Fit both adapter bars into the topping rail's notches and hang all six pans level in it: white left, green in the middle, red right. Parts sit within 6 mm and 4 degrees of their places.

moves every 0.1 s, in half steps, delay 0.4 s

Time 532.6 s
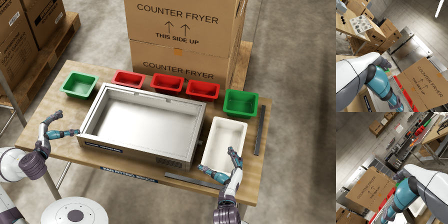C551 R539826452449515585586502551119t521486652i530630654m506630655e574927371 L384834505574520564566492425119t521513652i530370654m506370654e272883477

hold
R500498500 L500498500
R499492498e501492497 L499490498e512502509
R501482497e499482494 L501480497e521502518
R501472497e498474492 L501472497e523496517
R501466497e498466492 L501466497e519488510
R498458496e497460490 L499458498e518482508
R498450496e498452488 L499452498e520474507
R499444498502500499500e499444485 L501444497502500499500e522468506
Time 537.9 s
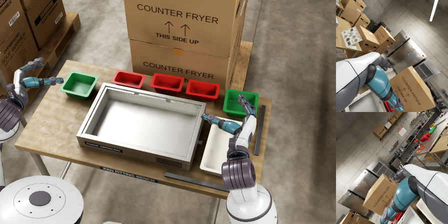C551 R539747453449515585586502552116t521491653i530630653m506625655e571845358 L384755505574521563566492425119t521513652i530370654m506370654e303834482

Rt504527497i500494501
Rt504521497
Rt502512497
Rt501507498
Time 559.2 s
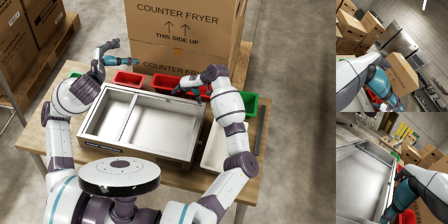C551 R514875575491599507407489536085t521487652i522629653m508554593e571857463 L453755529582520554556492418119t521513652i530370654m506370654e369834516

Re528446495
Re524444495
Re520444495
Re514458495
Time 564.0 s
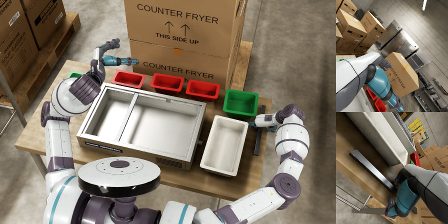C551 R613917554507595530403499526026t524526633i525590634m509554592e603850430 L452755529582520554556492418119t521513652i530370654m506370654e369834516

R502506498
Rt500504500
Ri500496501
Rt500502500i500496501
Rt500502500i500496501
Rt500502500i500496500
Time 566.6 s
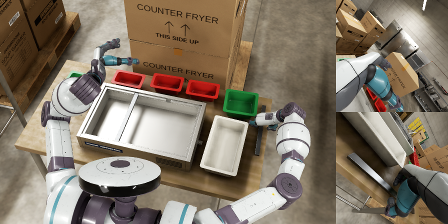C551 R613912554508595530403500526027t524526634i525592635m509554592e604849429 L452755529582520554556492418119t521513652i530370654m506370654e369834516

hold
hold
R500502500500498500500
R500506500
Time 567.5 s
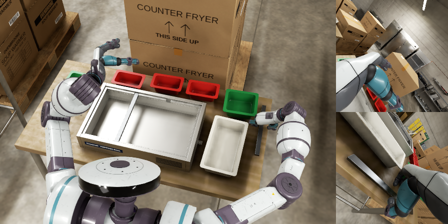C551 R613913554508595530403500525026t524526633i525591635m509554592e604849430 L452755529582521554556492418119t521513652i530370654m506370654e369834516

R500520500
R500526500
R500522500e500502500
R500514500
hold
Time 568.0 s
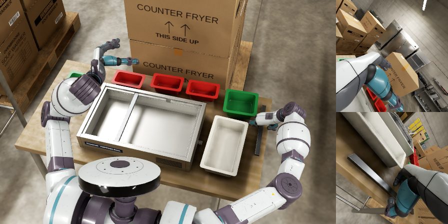C551 R613914554508595530403500525026t524526633i525591635m509554592e604850430 L452755529582520554556492418119t521513652i530370654m506370654e369834516

hold
hold
Rt500502500i500499501
Rt500505500i501496501
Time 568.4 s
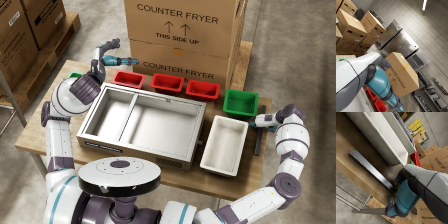C551 R613917554508595530403500525026t524526633i525590635m509554592e604850431 L452755529582521554557492418119t521513652i530370654m506370654e370834516

hold
Rt500504500i501495500
Ri501495500
Ri500495500
Rt500502500i500496501
Rt499502500i500496501
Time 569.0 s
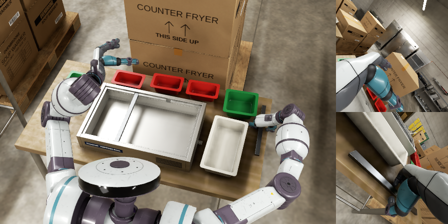C551 R613917554507595530403499525020t524530633i525587635m509554592e603850431 L452755529582520554557492418119t521513652i530370654m506370654e370834516

Rt500503500i501496501
Rt500503500i501496501
Rt500503500i500501500
Rt500503500
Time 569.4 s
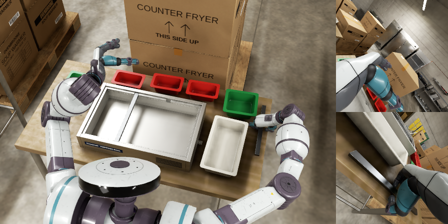C551 R613917554507595530403499525015t524533633i526583635m509554592e604850431 L452755529582520554556492418119t521513652i530370654m506370654e370834516

Rt500503500
Rt500503500
hold
Rt500502500i500501501
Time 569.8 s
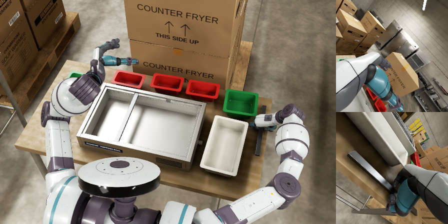C551 R613917554507595530403500525011t524536633i526581635m509554592e604850431 L452755529582520554556492418119t521513652i530370654m506370654e370834516

Rt500502500
Rt500502500
Rt500502500
Rt500502500
Rt500498500i500500501
Rt500501498i500497499m500500498
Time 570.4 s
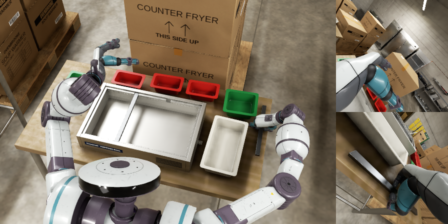C551 R613917554508595530403500525006t524541633i526582634m509554592e604850431 L452755529582520554556492418119t521513652i530370654m506370654e370834516

Rt501505497i501494498m500499496
Rt501506497i501493498
Rt501506498m500500496
Rm500500496
Rm500500496
Ri501494499m500500496
Rm500500496
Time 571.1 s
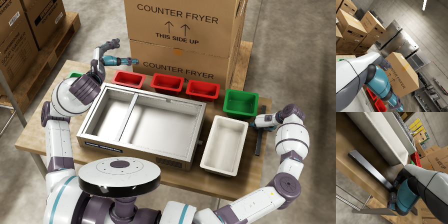C551 R613918554507595530403500525004t524542632i526580633m509553589e603850431 L452755529582520554556492418119t521513652i530370654m506370654e370834516

hold
R504498498t501506497m500501497
R504488498
R502472500
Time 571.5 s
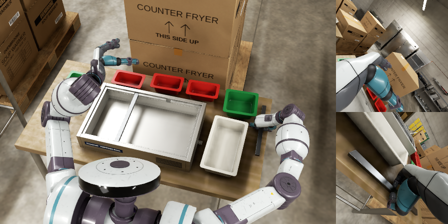C551 R613917554507595530403500525004t524542632i526580634m509554583e604850431 L452755529582520554556492418119t521513652i530370654m506370654e370834516

R500454502t500506498m500501498
R498426500t500505498
R498402498t500504499i500496499
R498386500t501505498i501495498e514450493
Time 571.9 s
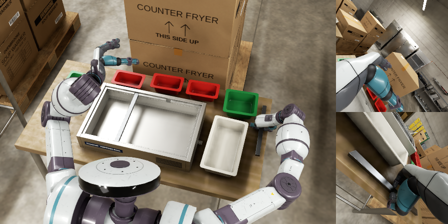C551 R613916554508595530403500525005t525542632i526580634m509555580e604849430 L453755529582521554556492418119t521513652i530370654m506370654e370834516

R494386498t501506498i501494498e512450495
R464404498t501507497i501493497e513460487
R430430497e513476481
R402464497e513490477
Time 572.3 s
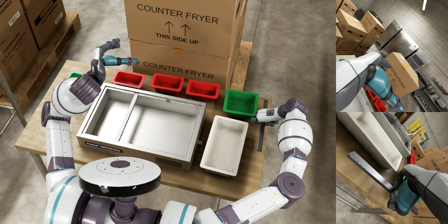C551 R613900554508595530403500525005t524542633i526580635m509556578e607842428 L452755529582520554556492418119t521513652i530370654m506370654e370834516

R390484495e509500480
R384500494500500502500e505510488
R384498494e504506492
R384500494e500506500
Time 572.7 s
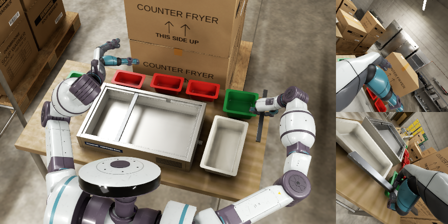C551 R604883553508595530403501525005t524542633i526579635m509556578e610836425 L453755529582520554556492418119t521513652i530370654m506370654e370834516

R382498496e498500502
R380502494500500502500
R382500494
R382500494
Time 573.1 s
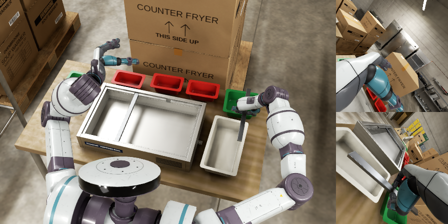C551 R580882552509595530403501526005t524542633i526579635m509556578e610837423 L453755529582521554556492418119t521513652i530370654m506370654e370834516

R384500496e487500525
R382500494e483498531
R384498494e482498533
R380498494e478500537
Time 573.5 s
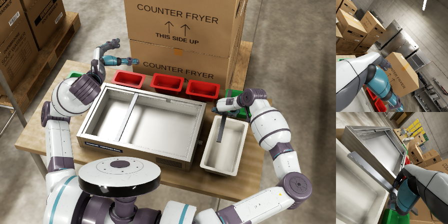C551 R553882551509595530404501526005t524542633i526579635m509556578e609838426 L452755529582521554556492418119t521513652i530370654m506370654e369834516

R382500494e474500541
R382498494500500502500e470502545
R384500494e466502548
R384498494e462498552
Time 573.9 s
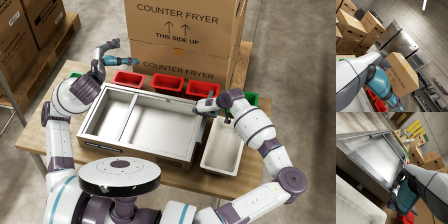C551 R532882550509595530404501526005t524542633i526579635m509556578e605837433 L452755529582521554557492418119t521513652i530370654m506370654e370834516

R382498494e459496554
R386504493
R394510493
R428526495
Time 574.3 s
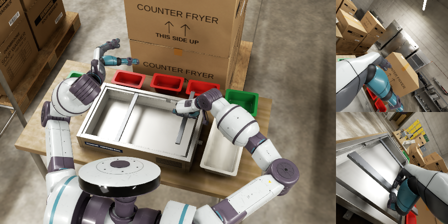C551 R508882549508595530404500527005t524542633i526579635m509556578e598837443 L453755529582521554557492418119t521513652i530370654m506370654e369834516

R462538498
R490530498
hold
hold
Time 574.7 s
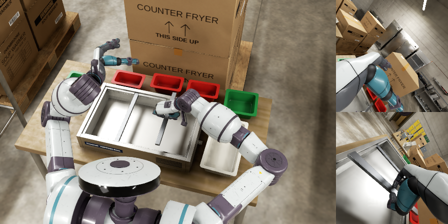C551 R485883548508595530404500527005t524542633i526579635m509556578e589839453 L452755529582521554557492418119t521513652i530370654m506370654e370834516

hold
R500502500496500502500
R502504500494502504500
R504504502492502504500
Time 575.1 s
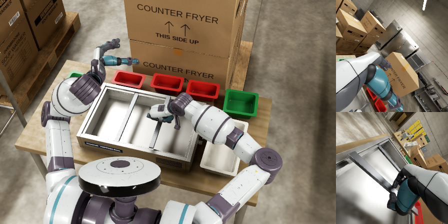C551 R483888548508595530404500527005t524542633i526579635m509556578e589841453 L453755529582521554556492418119t521513652i530370654m506370654e370834516

R506504500492502502500
R502508500e498498502
R500512498
R500512500
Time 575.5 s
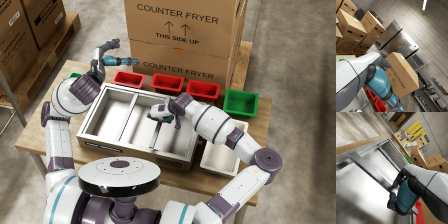C551 R483889548506596527404499527005t524542633i526579635m509556578e588842453 L452755529582521554556492418119t521513652i530370654m506370654e370834516

R500510500
R502506504
R502504506
R502504506502500500500
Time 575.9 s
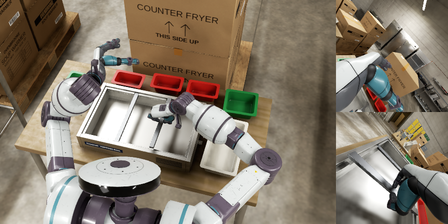C551 R483891548506597525404499528005t524542633i526579635m509556578e588842453 L452755529582520554556492418119t521513652i530370654m506370654e369834516

R500508504506500500500
R500512500506500498500
R500512498506500498500
R498508498
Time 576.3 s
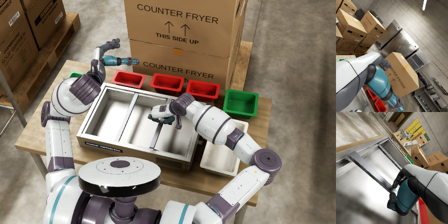C551 R484892549506597525404499528005t524542633i526579635m509556578e588843453 L453755529582521554556492418119t521513652i530370654m506370654e369834516

R498506498
R496506500
R492506500
R492506502
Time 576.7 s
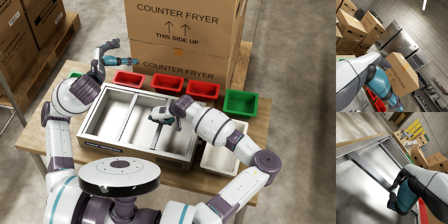C551 R484894549507596529404499528005t524542633i526579634m509556578e588844452 L452755529582521554556492418119t521513652i530370654m506370654e369834516

R492506502
R492506502
R492502500
R494500500
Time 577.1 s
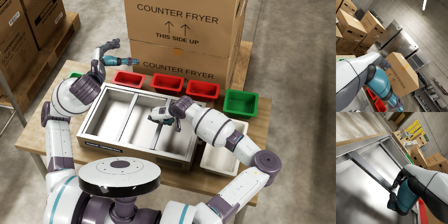C551 R483895549507596529404499528005t524542632i526579634m509556578e588844453 L453755529582521554556492418119t521513652i530370654m506370654e369834516

R494502500
R498504500
R500506498
R504506498
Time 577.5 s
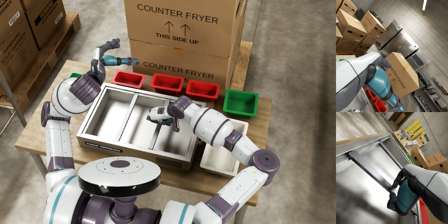C551 R482896549507596529404499528005t524541633i526579634m509556578e587845454 L453755529582521554556492418119t521513652i530370654m506370654e370834516

R506506498
R502506500e502496500
R498504500
hold
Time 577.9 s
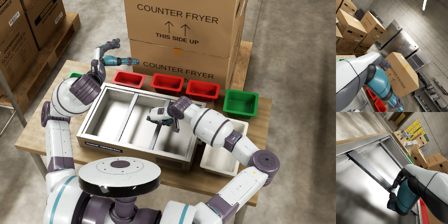C551 R482897549507596529404499528005t524541633i526579634m509556578e587846453 L452755529582521554557492418119t521513652i530370654m506370654e369834516

R498504500
hold
hold
R500502500t501506499i501495498
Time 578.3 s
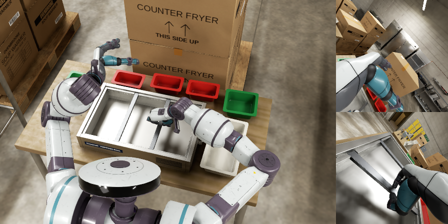C551 R482897549507596529404499528005t524541633i526579634m509556578e587845453 L452755529582521554556492418119t521513652i530370654m506370654e370834516

R500500500t500502499i500498499
Rt500499500i500501500
hold
R500498500t500499500i500501500
R500494500t500499500i500501500
R500476502t500497500i499503500
R500454500t500491500i499507500m500499504
R498426500t500489499i499510500m500499507
R498412500t500490500m500501509e502454508
R500418500i499503501m500500508e502454508
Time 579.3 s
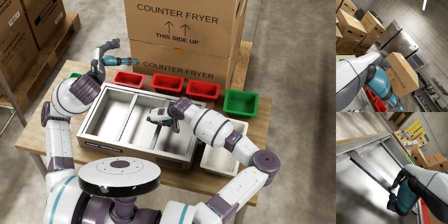C551 R482896549507596529404499528009t524539633i526581634m509556578e587844454 L452755529582521554556492418119t521513652i530370654m506370654e370834516

R500436500m500500507e500464506
R500468500m500499505
R500486502
hold
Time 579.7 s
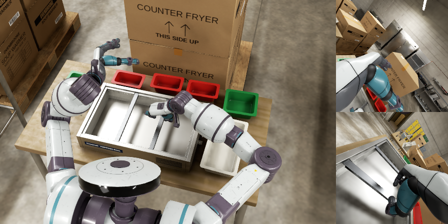C551 R482879549507595529404499528026t524527633i525591635m509555588e588836455 L452755529582520554556492418119t521513652i530370654m506370654e370834516

hold
hold
Rt501497504i500504506m500500505
Rt501487515i500516516m499504524
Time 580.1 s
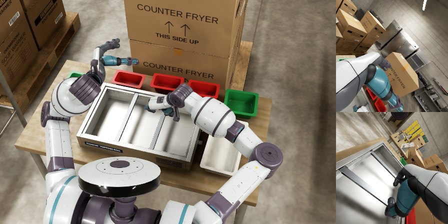C551 R482875549507596529404499528025t524526633i525591635m509554592e588834455 L452755529582521554556492418119t521513652i530370654m506370654e369834516

Rt502473519i502530517m497529550
Rt498467513i504528510m497566553
Rt497475504i506520502m499562533
Rt497487499m500543509
Rm500520500
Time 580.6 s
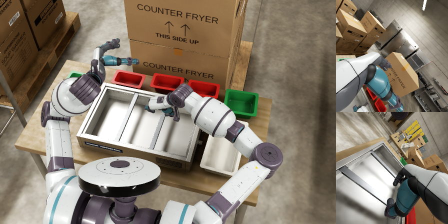C551 R482875549507596529404499528041t525518644i524603649m508555610e588834455 L452755529582521554556492418119t521513652i530370654m506370654e369834516

hold
Rm500504500
hold
hold
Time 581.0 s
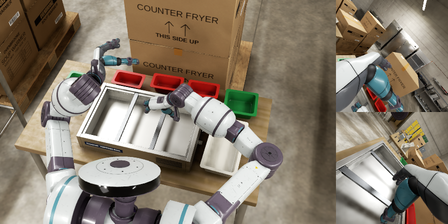C551 R482875549507596529404499528119t522487652i530630654m506626655e588834455 L452755529582521554556492418119t521513652i530370654m506370654e369834516

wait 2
R517500517t499504501i500497501m500499500
R536500536502498500500t499510502i500493501m500496500
R559502559t500513501i499490501m500492500
R572502575502498498500t500513501i500490500m500490500e496502504
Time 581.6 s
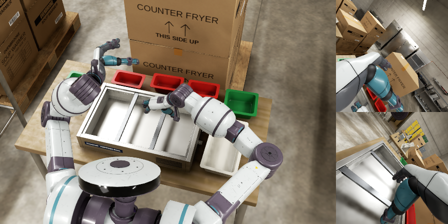C551 R482875549507596529404499528119t522487652i530630654m506630655e588834455 L452755529582521554556492418119t521513652i530370654m506370654e369834516

R578502582504500498500t500511500i500490500m500490500e492498508
R578500584504500498500t500510500i500490500m500490500e488500511
R580500584504498498500t500511500i500490500m500489500e483502515
R580500584504498498500t500511500i500490500m500489500e477502521
